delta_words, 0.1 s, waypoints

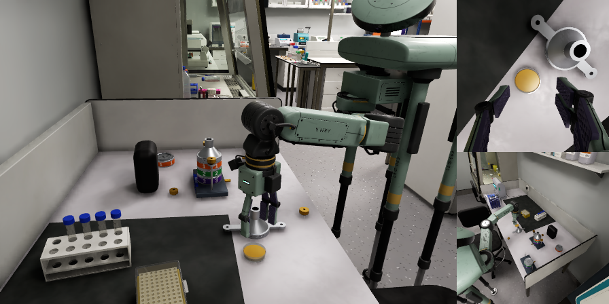R 72 430 626, 1 100 1, 70 -1 71, 69. Base. Camera 1312, 0 38 93, 100 -1 0

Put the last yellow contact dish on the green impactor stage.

R left 3 down 26 near 12 cw 1 B501501500
